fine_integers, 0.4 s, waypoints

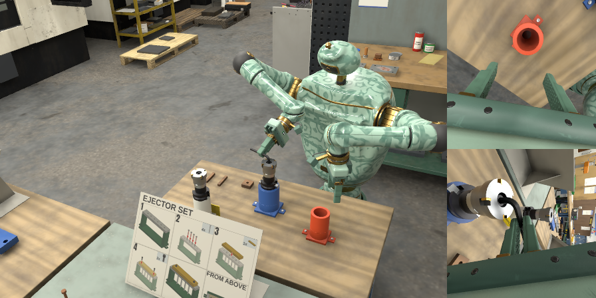R 516 -51 237, 87 -2 -50, 50 -1 87, 7. L 497 247 199, 2 1 -100, -69 -72 -2, 74. Base. Camera 1471 814 1035, -57 -64 -52, -72 69 -6
51612,-5118,23732,15947,15578,9039,685,49705,24688,19927,-29003,11729,-211,7376,0,0,0

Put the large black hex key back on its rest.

50757,-4806,23700,17377,13364,7611,0,49731,24717,19908,-28999,11724,-220,7376,-8,-6,-3
